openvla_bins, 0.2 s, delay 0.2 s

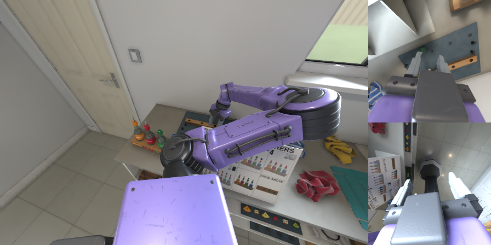R 438 271 113, 0 70 72, 9 71 -69, 94. L 170 18 697, -16 77 61, -63 -56 54, 43. Base. Head 85 46. Camera 702, 0 -70 -72

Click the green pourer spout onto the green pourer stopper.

128 128 128 128 128 128 255 131 143 143 128 127 128 115 128 128 128 128 128
